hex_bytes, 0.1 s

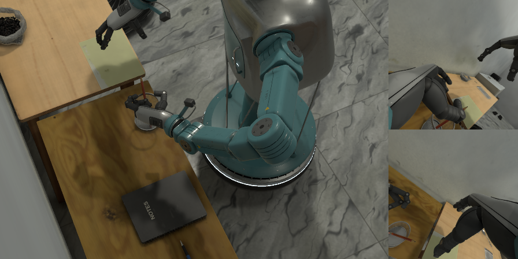R -168 1442 1127, 0 100 0, -96 0 -29, 96, tips 15 -12 123, 21 106 124, 4 106 125. L -107 1548 1023, -18 26 95, 98 0 19, 28, tips 16 -17 106, 16 -76 108, 6 -44 74. Camera 1757, 2 86 50, 100 -2 0

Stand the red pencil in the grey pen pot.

done
